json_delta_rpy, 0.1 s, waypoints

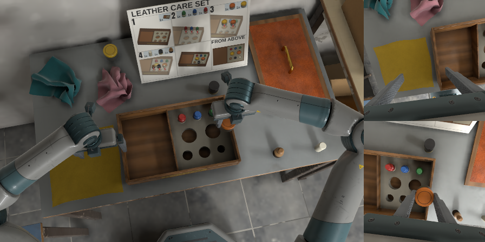R 584 -173 123, 0 0 -100, 0 -100 0, 53. L 549 250 134, 0 0 -100, 0 -100 0, 128. Base. Camera 265 48 1264, 29 -6 -95, -17 -99 1

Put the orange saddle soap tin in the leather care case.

{"right": {"position": {"x": 3.7, "y": 42.9, "z": -44.5}, "rotation": {"roll": 0.3, "pitch": 0.0, "yaw": -0.1}, "grip": 0.36}, "left": {"position": {"x": -0.1, "y": -0.4, "z": 0.5}, "rotation": {"roll": 0.0, "pitch": -0.1, "yaw": 0.0}}}
